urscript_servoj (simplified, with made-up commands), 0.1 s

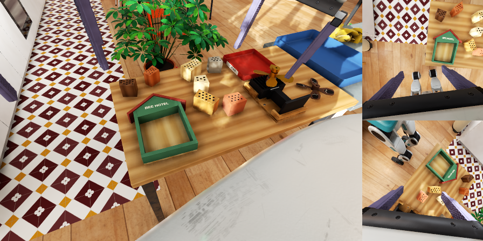R joints 32 98 -6 107 -64 101 -86, 344 -422 1042, 11 24 -97, 95 27 17, 128. L joints 124 5 -96 71 -57 98 -113, 440 -16 1099, 0 0 -100, 0 -100 0, 128. Torso joints 306. Base. Head -34 50. Camera 134 -43 1270, 53 -36 -77, -56 -83 0
right: servoj([0.5533, 1.7075, -0.1127, 1.8753, -1.1145, 1.7682, -1.5029])
right: rq_move(0)
left: servoj([2.1641, 0.0898, -1.6716, 1.2434, -0.9953, 1.7176, -1.9749])
left: rq_move(0)
set_torso([0.306])
set_base([0.000, 0.000, 0.0000])
set_head([-0.5963, 0.8759])

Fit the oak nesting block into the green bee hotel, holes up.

right: servoj([0.6448, 1.6015, -0.2323, 1.8223, -1.1914, 1.7793, -1.2421])
left: servoj([2.1635, 0.0893, -1.6722, 1.2425, -0.9956, 1.7180, -1.9755])
